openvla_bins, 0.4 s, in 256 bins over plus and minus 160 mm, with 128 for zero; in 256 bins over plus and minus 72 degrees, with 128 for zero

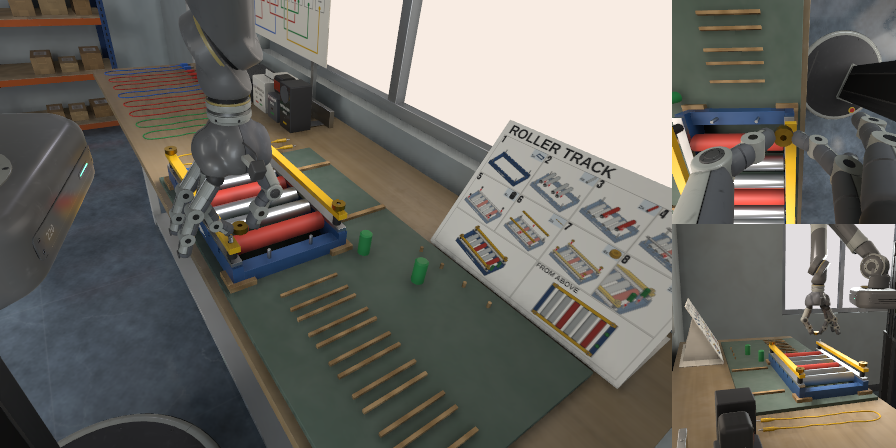R -159 -5 659, -7 81 58, -87 24 -43, 20, tips 0 -24 176, 30 94 177, 0 20 178, -30 94 177. Base. Camera 1363, 8 -81 -58

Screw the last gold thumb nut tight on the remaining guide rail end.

112 128 135 128 126 127 9 128 128 128 128 128 128 128 128 128 128 128 128 128 128 128
